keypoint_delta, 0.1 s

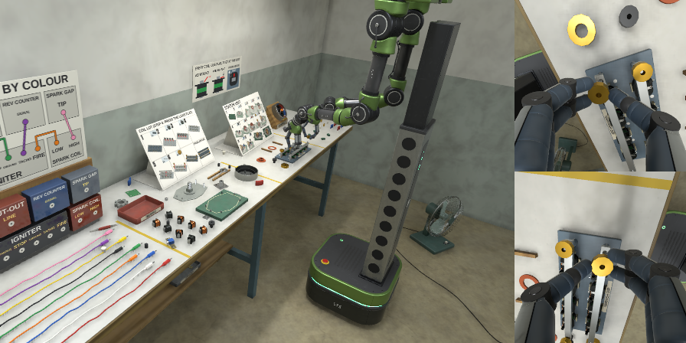R 383 822 2190, -9 99 10, 95 11 -30, 17, tips 0 -17 145, 12 17 146, -12 17 146. L 266 824 1992, -2 100 -5, -58 3 82, 17, tips 0 18 145, 12 -16 146, -12 -16 146. Base. Camera 914, 4 45 89, 100 -9 0

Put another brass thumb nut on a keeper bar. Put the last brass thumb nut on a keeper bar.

R499501502518503493489499502t500506498i500496498m500493497 L500501500509499488491500513t500493498i500506498m500506498
